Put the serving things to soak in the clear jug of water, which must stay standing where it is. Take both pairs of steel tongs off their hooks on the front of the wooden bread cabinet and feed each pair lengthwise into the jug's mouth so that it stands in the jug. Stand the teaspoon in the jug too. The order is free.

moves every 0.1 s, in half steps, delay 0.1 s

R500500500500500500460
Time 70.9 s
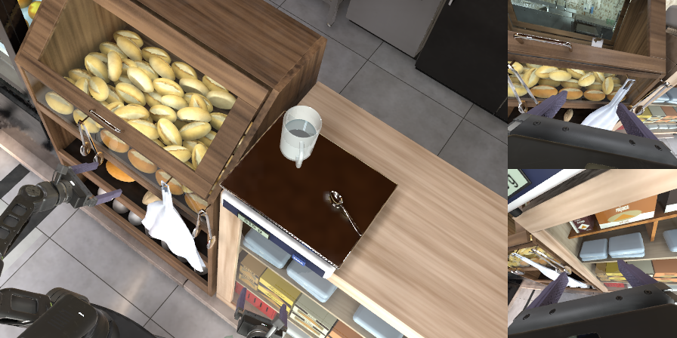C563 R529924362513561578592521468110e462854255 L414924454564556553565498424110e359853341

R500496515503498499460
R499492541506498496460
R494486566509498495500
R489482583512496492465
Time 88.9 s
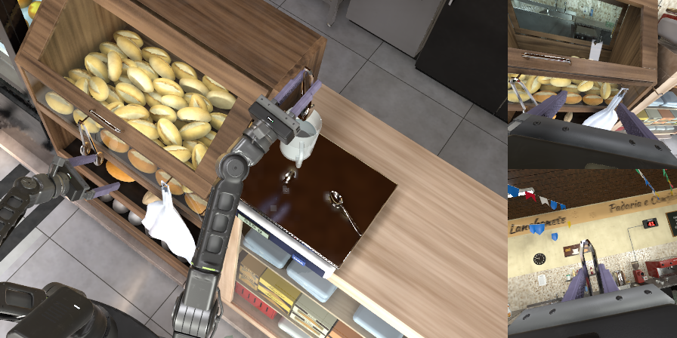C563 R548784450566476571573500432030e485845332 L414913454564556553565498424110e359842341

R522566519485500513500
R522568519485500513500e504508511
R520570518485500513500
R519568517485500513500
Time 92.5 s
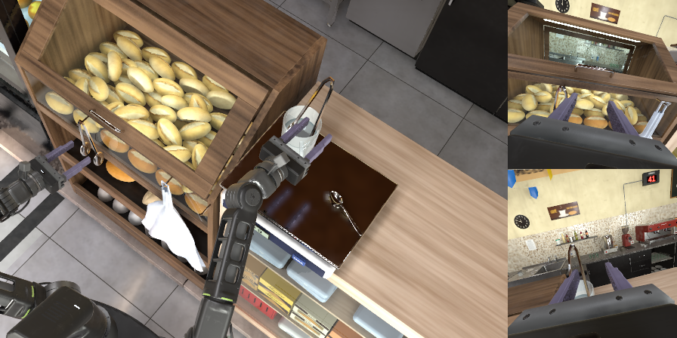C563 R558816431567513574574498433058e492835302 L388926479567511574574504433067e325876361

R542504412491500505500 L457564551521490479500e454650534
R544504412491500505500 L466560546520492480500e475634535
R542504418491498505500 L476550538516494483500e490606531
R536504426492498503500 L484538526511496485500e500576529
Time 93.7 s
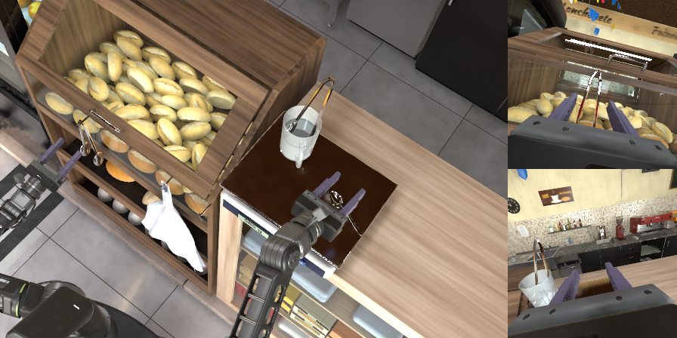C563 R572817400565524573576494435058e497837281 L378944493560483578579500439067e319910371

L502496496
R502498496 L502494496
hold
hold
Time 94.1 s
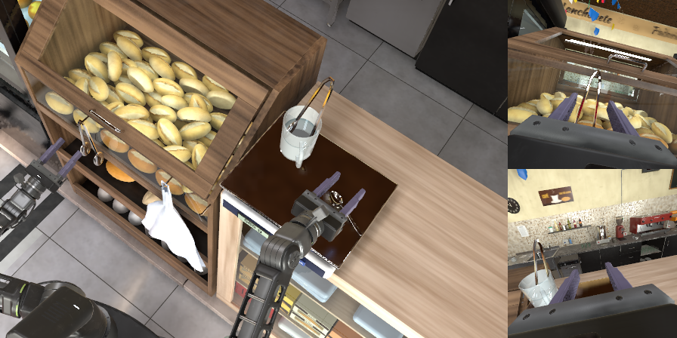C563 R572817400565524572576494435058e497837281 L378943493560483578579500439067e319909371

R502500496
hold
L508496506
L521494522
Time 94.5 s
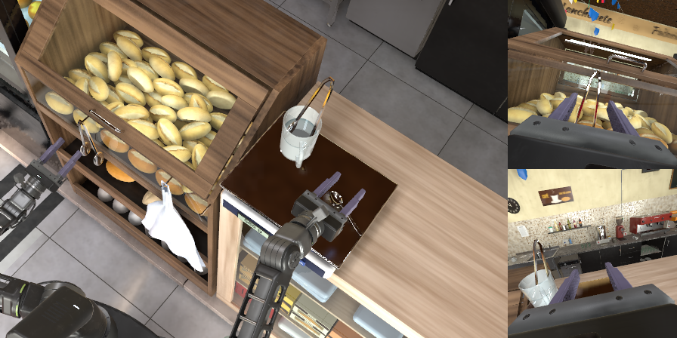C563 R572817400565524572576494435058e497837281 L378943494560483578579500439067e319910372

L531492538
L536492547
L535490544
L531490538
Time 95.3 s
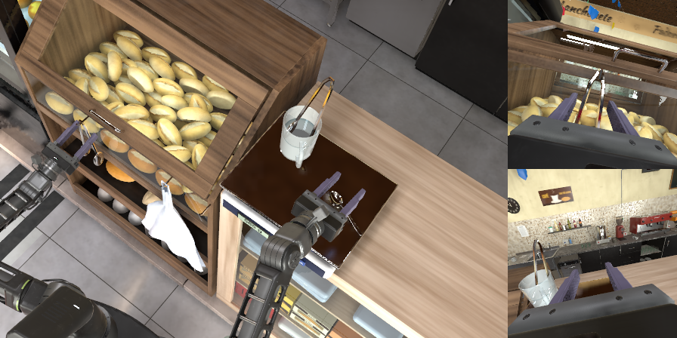C563 R572817400565524572576494435058e497837281 L390941509560483578579500439067e324915384

hold
L502498496500500500496
hold
hold
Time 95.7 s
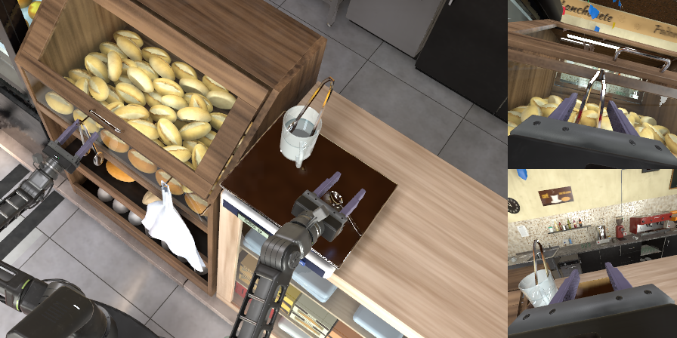C563 R572817400565524572576494435058e497837281 L390941509560483578579500439067e324915384

L501496498502500501496
hold
L501498498500500500496
hold
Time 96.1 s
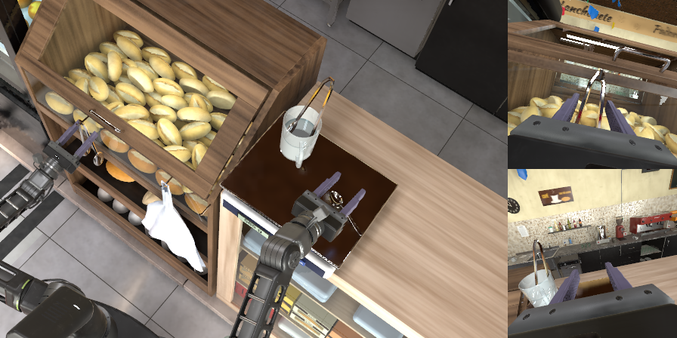C563 R572817400565524572576494435058e497837281 L390940509560482578579500439056e324915385

L499498497500500500496
hold
L501498498500500500496
hold
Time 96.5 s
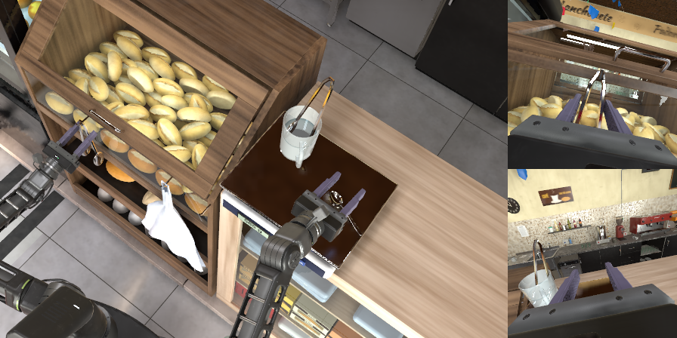C563 R572817400565524572576494435058e497837281 L390941509560483578579500439048e324915385

L502496496500500500496
hold
L501496498500500500496
L501498498
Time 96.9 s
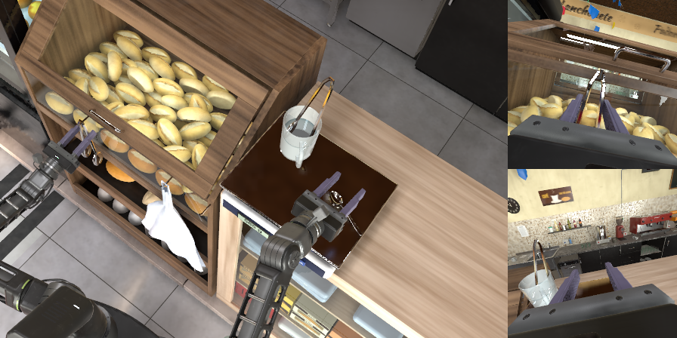C563 R572817400565524572576494435058e497837281 L390941509560483578579500439041e324915384

L501498498502500501496
hold
L501498498500500500496
hold
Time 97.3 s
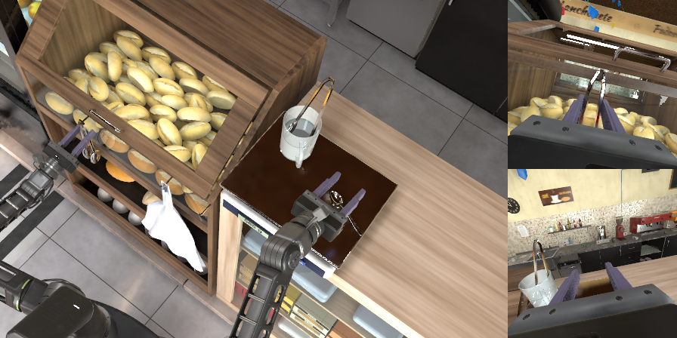C563 R572817400565524572576494435058e497837281 L390941509560483578579500439034e324915385

L500496496500500500496
hold
L501496498500500500496
hold
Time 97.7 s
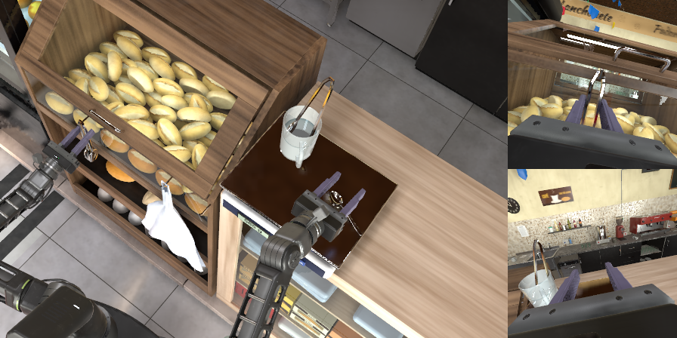C563 R572817400565524572576494435058e497837281 L390940509560483578579500439031e324915384

L501498498500500500496
hold
hold
hold
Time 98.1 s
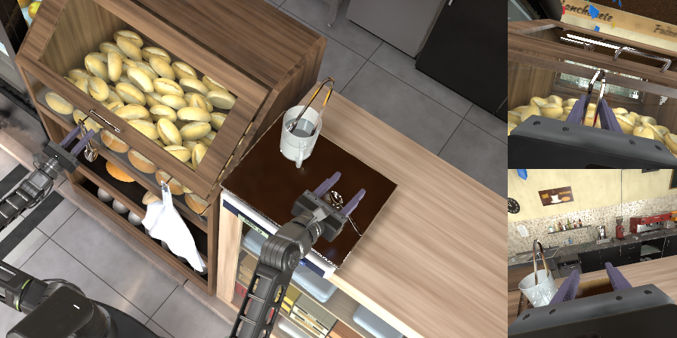C563 R572817400565524572576494435058e497837281 L390941509560483578579500439031e324915384

L502484496
L502470496
L501468498
L500472496
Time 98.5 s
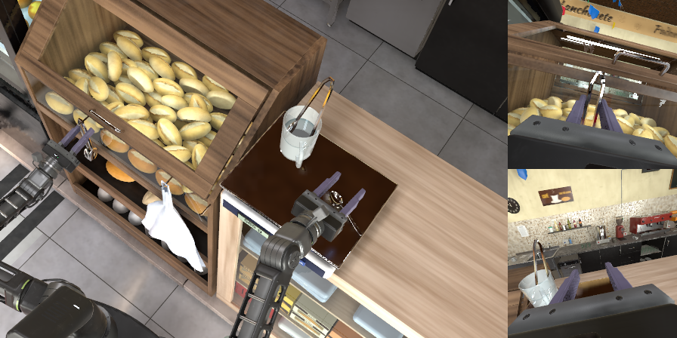C563 R572817400565524572576494435058e497837281 L390937509560483578579500439031e324912384

L490480484
L476490470e490478474
L470494456e487474466
L468488450
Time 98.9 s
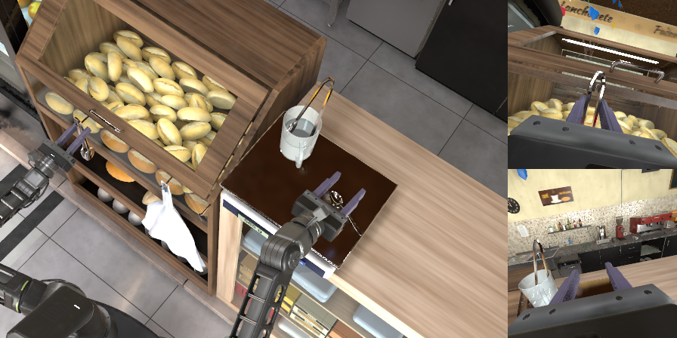C563 R572817400565524572576493435058e497837281 L387934505560483578580500439031e321908378

L485454456
L506420468
L517400472500502500500
L520394470498502499500
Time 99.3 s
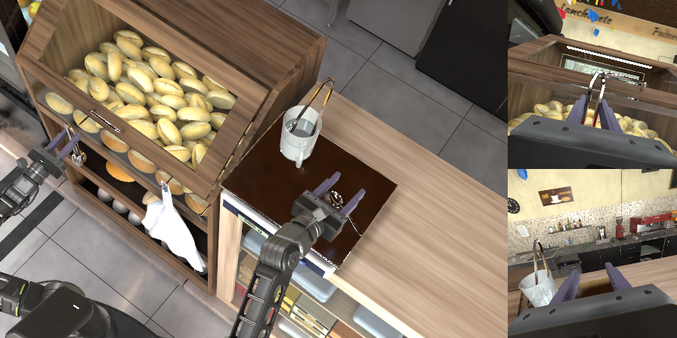C563 R572817400565524572576494435058e497837281 L384922497560483578579500439031e320896369

L522394470
L522394470
L524394471502502501500e520432465
L528394471
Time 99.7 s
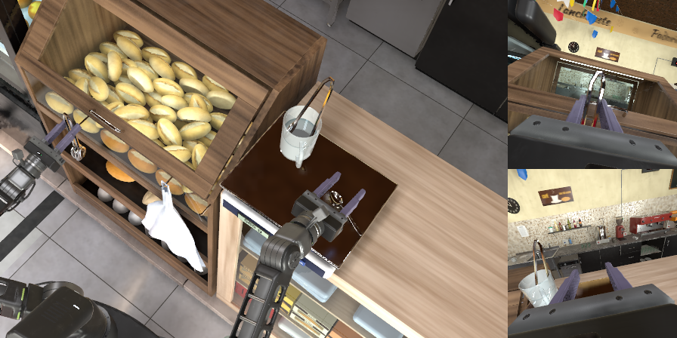C563 R572817400565524572576494435058e497837281 L389898490560484578579499439031e323881360

L530396472502504501500
L530396472
L533398475503504499500
L536396474504504500500
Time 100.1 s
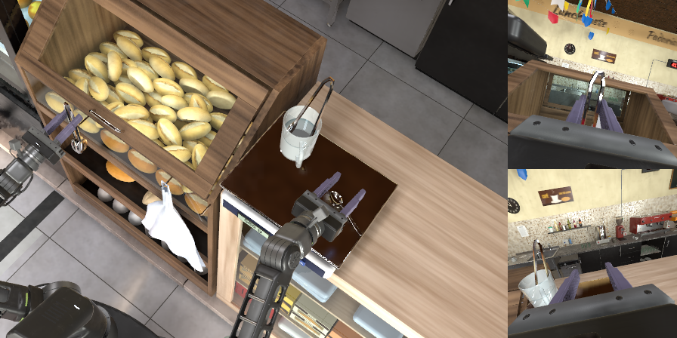C563 R572817400565524572576494435058e497837281 L397873484563485576577500436031e329868353

L538398475504504502500
L539398476505504502500
L543400478505504502500
L547402478505504502500
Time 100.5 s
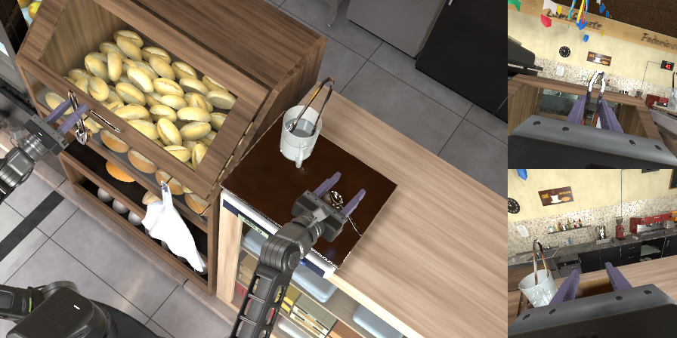C563 R572817400565524572576494435058e497837281 L406851479565484574575503434031e336859348

L551402479505506502500
L556404479507506503500
L559408481509506504500
L561410482509506504500
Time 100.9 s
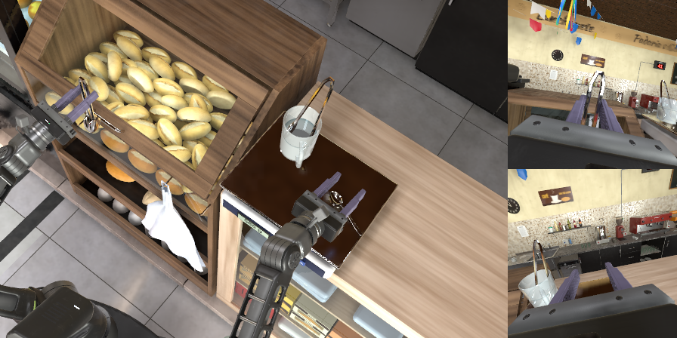C563 R572817400565524572576494435058e497837281 L417832475569483571572508432031e343852348

L567412484509508504500
L573416485509508504500
L577422484509508504500
L581426486511508505500
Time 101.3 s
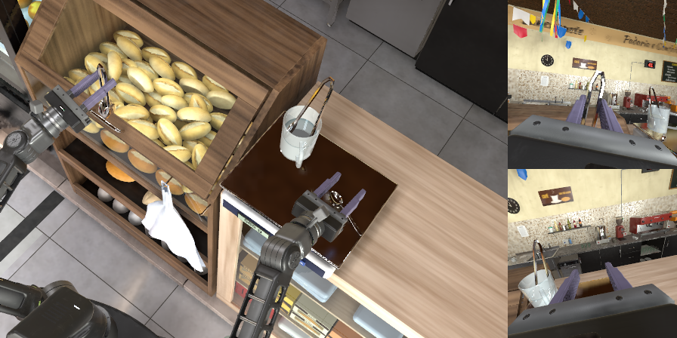C563 R572817400565524572576494435058e497837281 L435811472574481565567516428031e352845352

L586432489511508505500
L591436488512508503500
L593442487512508503500
L598448487510508502500
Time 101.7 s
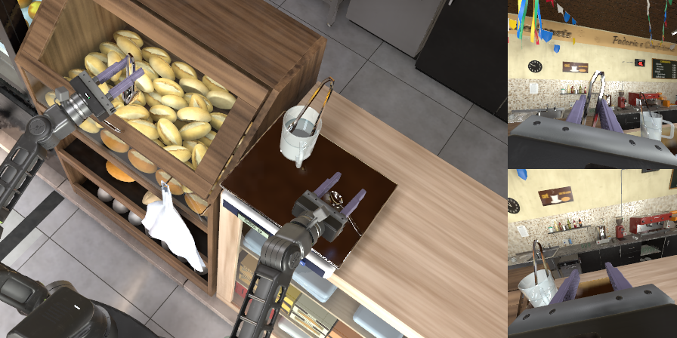C563 R572817400565524572576494435058e497837281 L452799470578480559562523425031e362840361

L600454488510506502500
L600460488511506500500
L602466487509506500500
L604470483508506497500
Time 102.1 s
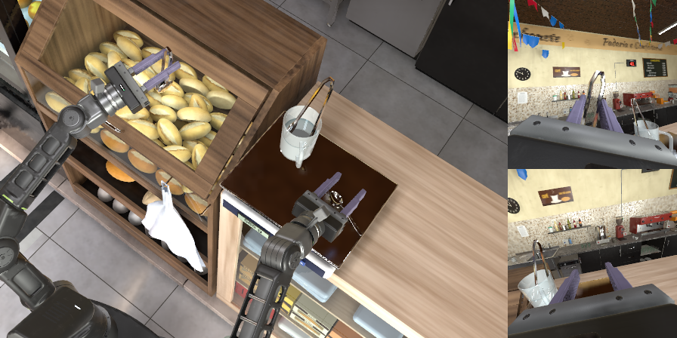C563 R573817400565524572576494435058e497837281 L475790468582477553558530424031e374837370

L602474483506504496500
L603476481504502495500
L605480477501502492500
L604482474500500491500
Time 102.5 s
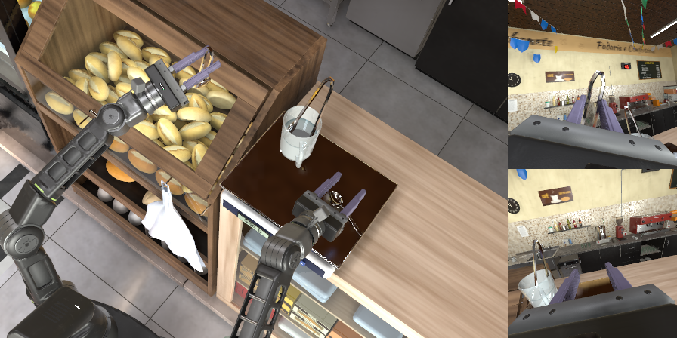C563 R573817400565524572576494435058e497837281 L499785465583473550556531423031e389837378

L599482470498498490500
L598482468495498487500
L597482465492496483500
L594482461489494482500e596514491
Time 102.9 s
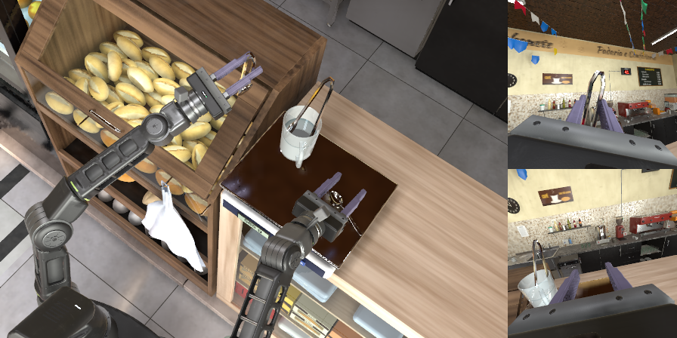C563 R573817400565524572576494435058e497837281 L522783459580468552559524423031e405839381

L588480456487492481500
L580476450487492481500
L559482461486492483500
L543486469490494484500
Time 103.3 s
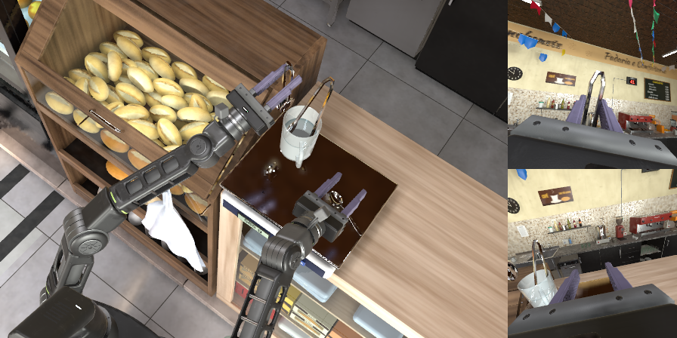C563 R573817400565524572576494435058e497837281 L543779448571464560566505425031e426844377

L521492483
L502496495499500497500
hold
hold
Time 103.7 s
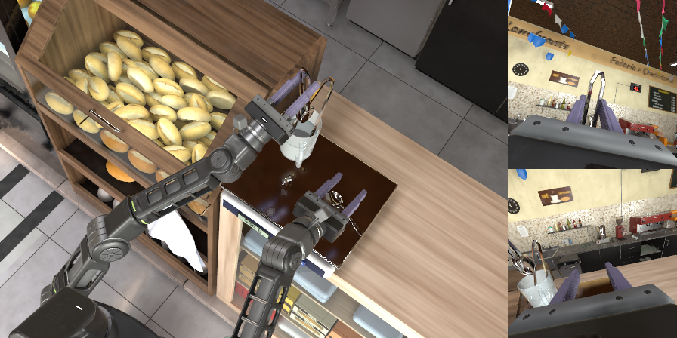C563 R573817400565524572576494435058e497837281 L546778446569463562567501426031e431846376

hold
hold
L494498499
L491498500
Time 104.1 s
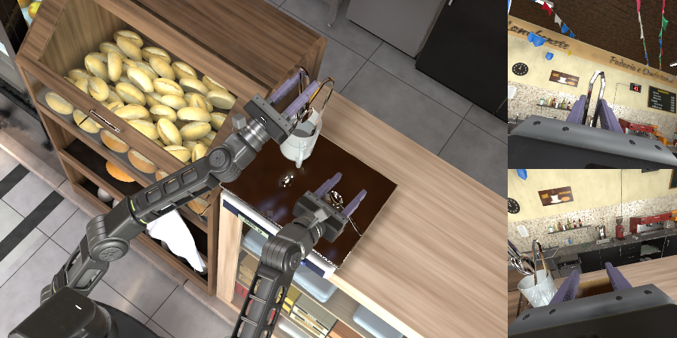C563 R573817400565524572576494435058e497837281 L546778446569463562567501426031e431846376

L492498499
hold
hold
L507520510494498504500
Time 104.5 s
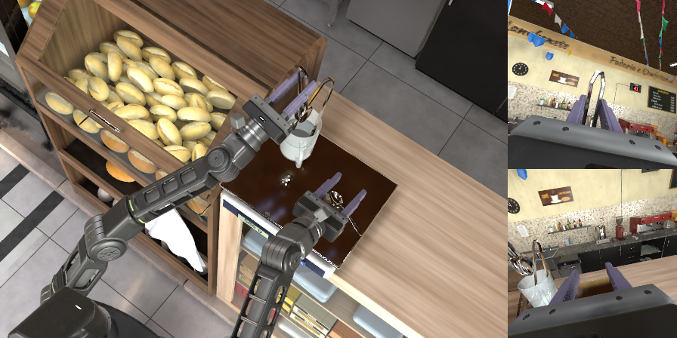C563 R573817400565524573576494435058e497837281 L545778446569463562567501426031e430846376

L514544522490498508500
L519558526488498512500
L521566522487500514500
L521570521487500514500
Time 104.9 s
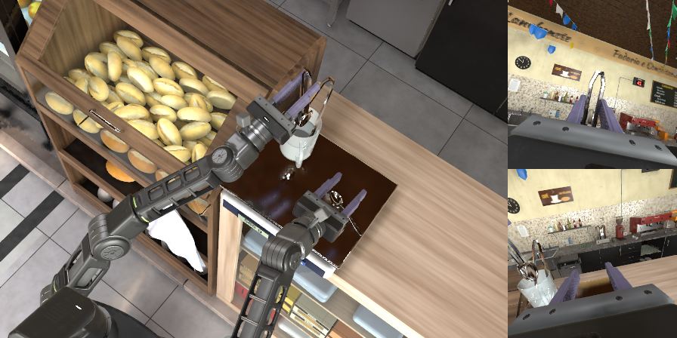C563 R573817400565524572576494435058e497837281 L550789451571473565568500427031e433848379

L519570522487500514500
L520570520484500515500
L518568519486500516500
L515560516490500513500
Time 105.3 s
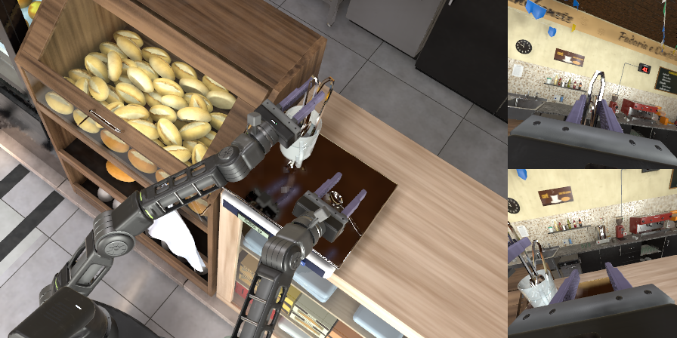C563 R573817400565524573576494435058e497837281 L555805456573488567568500427031e436851382

L511552514491500509500
L508538510492500507500
L504526506494500504500
L499512502497500501500
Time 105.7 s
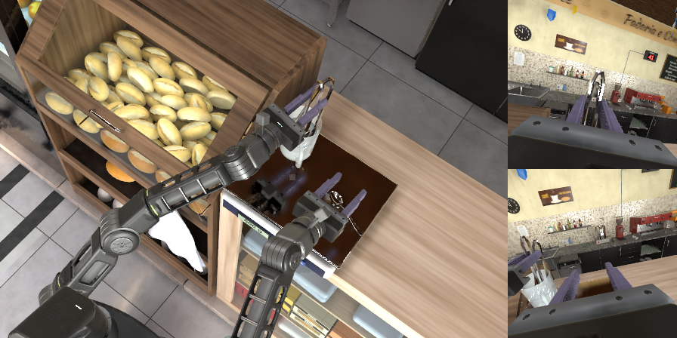C563 R573817400565524572576494435058e497837281 L558816459573498568568500427031e438854383

L496500498
hold
hold
L496500498500500500528
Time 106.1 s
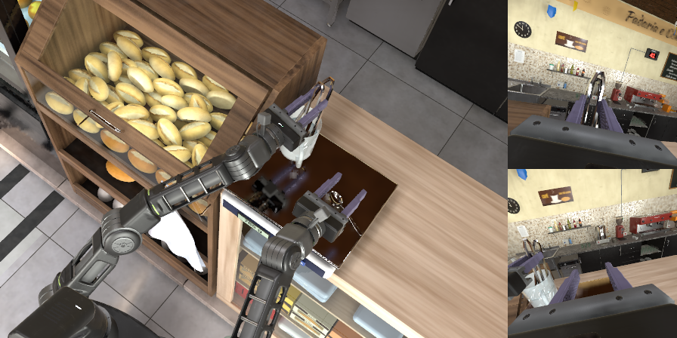C563 R573817400565524573576494435058e497837281 L558816459573498568568500427031e438854383

hold
hold
hold
hold
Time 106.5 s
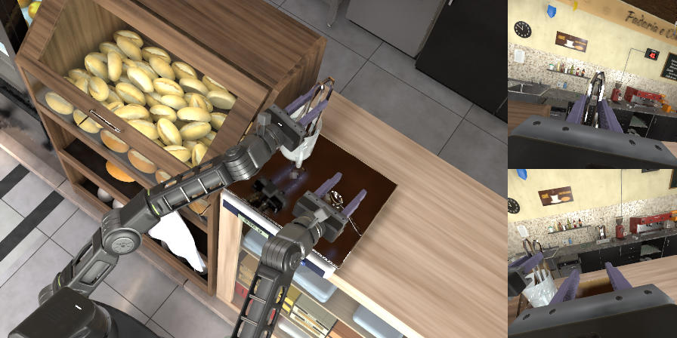C563 R573817400565524573576494435058e497837281 L558816459573498568568499427037e438854383

hold
hold
hold
R501502507498502504500 L489496491
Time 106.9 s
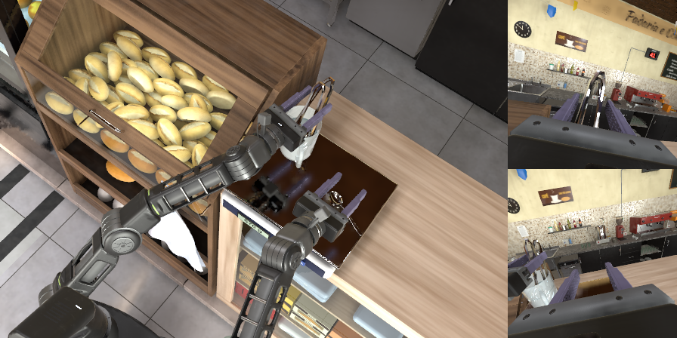C563 R573817400565524572576494435058e497837281 L558816459573498568568500427059e438854383

R512508523493504510500 L477494479
R524522530485502513500 L460492467
R533540528479498512500 L445492456
R535554514475492511500 L434498470
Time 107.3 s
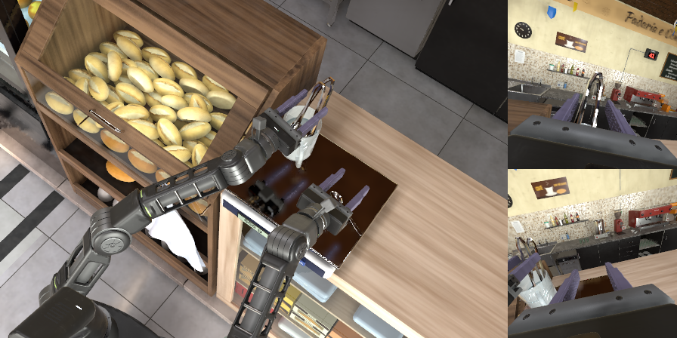C563 R577822405563535569575494434058e497836295 L553815454573497568568500427059e425845380

R530562496474484508500 L424508507499496497500
R524562485477480507500 L423516533499494497500
R517554477481480507500 L431522537501494503500
R509548475486482507500 L436526535501492507500
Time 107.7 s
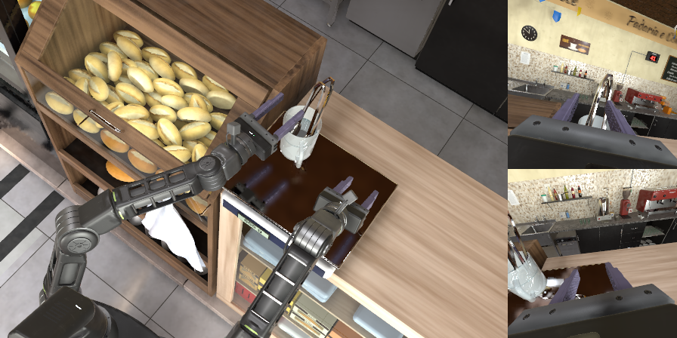C563 R584835404552552568583488445058e502838299 L537818456571496570570499429059e410839379

R504540471488482508500 L441526533499492508500
R500536471490482508500 L446528533498492510500
R498534471491482509500 L450530532500492511500
R494534469493482510500 L447536535499492513500
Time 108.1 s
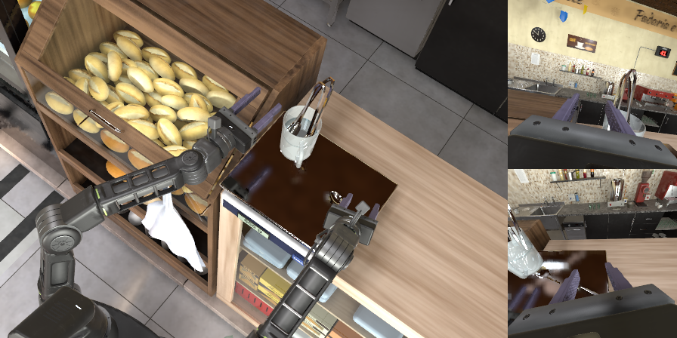C563 R585845399539560569590489459058e509841294 L525824464567501574574504433059e402838378

R491534465496482514500 L438542540496490514500
R490530465496482514500 L432548544493488515500
R491524467496484514500 L428554548491488516500
R488516477500488511500 L428554548488488512500
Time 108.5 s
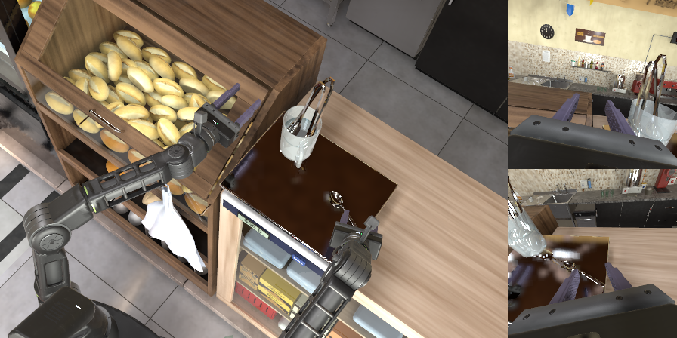C563 R584853391522567571596497473058e515845289 L509836475560512579579510439059e396837378

L430552547486488507500
R495500496499498502500 L437546542485488504500
L450536532488490503500
L467524520491494500500
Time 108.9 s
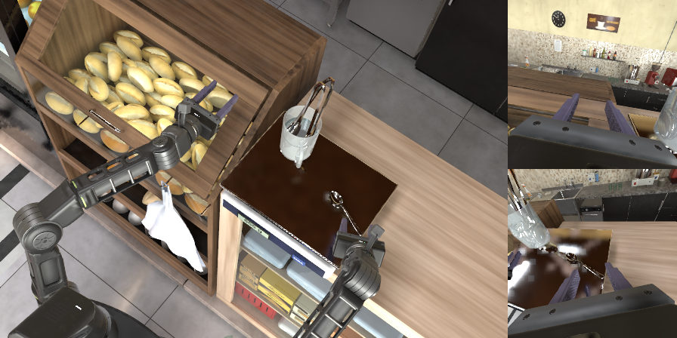C563 R583853389518567572597500476058e517846287 L497845483553521582583508445059e392837379

L483510508
L494502499498498499500
hold
L499498497
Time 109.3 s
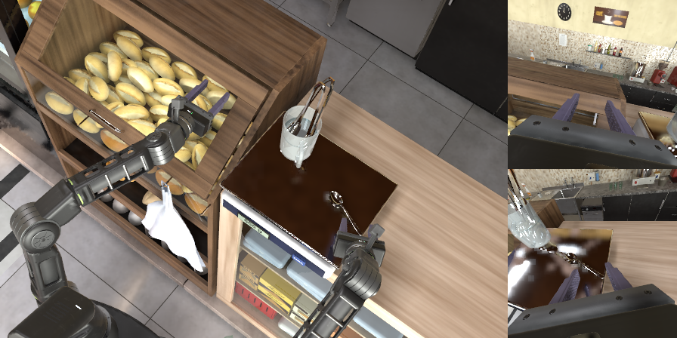C563 R583854389518567572597500476058e517846287 L495848485551524583584506446059e391837379

hold
hold
R494498499
hold
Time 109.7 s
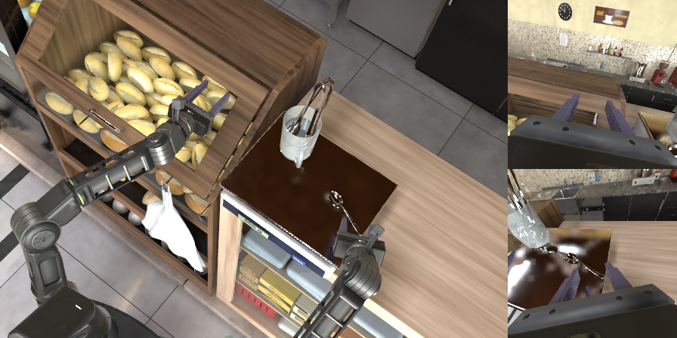C563 R583854389518567572597500476058e517846287 L495848485551524583584506446059e391837379

hold
R497500501500500500495
R500512509e513508499
R504526520e521514496
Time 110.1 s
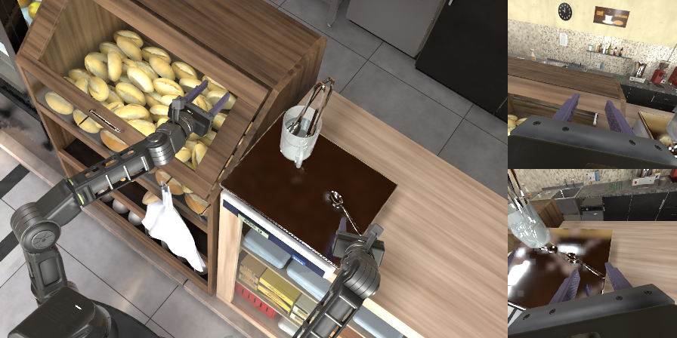C563 R583855391518567572597500476058e518847287 L495848485551524583584506446059e392837379

R506532520e521516496
R503530519e517516497
R501524513e514512498
R499516508e509510495
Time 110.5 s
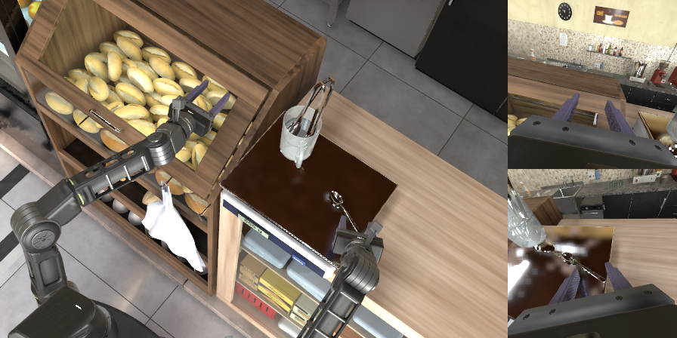C563 R584861395518567572597500476057e522850287 L495848485551524583584506446059e391837379

R499508502502498501495e505506498 L496498498
Re503502499
R498506499498500499500
R498506499498500499495
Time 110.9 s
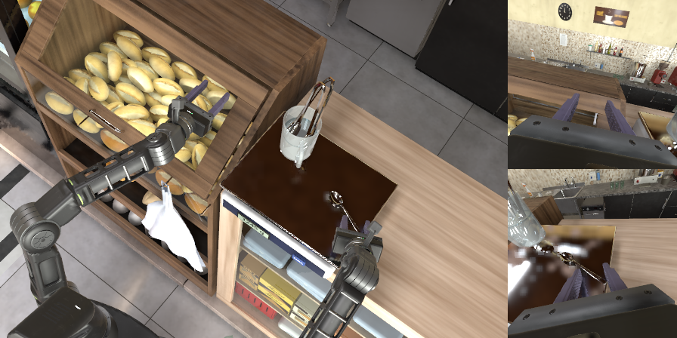C563 R584862395518566573597500476048e522850286 L494848485551524583584506446059e391837379

hold
R499506497499500502495
hold
R498506499498500499495
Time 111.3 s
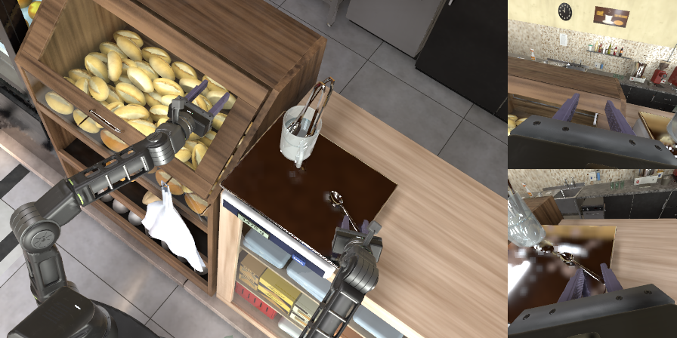C563 R584862395518566573597500476038e522850286 L494848485551524583584506446059e392837379

hold
R499506497497500501495
hold
R499506497497500501495
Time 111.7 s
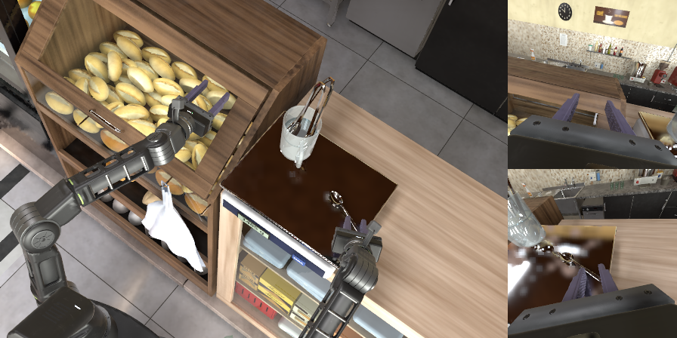C563 R584862396518566573597500476028e522850286 L495848485551524583584506446059e392837379

hold
R499506497500500500495
hold
R497506497497500501495
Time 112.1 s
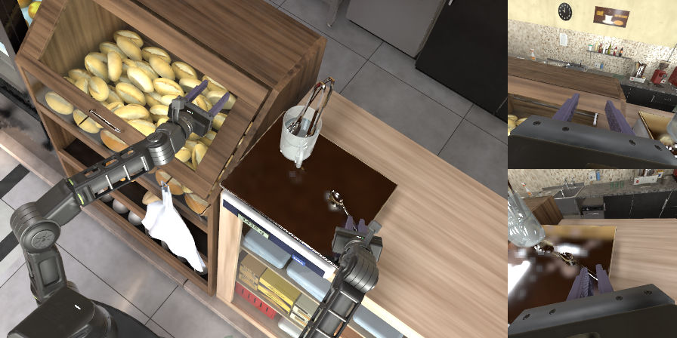C563 R584862396518566573597500476018e522850286 L495848485551524583584506446059e392837379

hold
R498506499497500501496
hold
R498506499500500500497
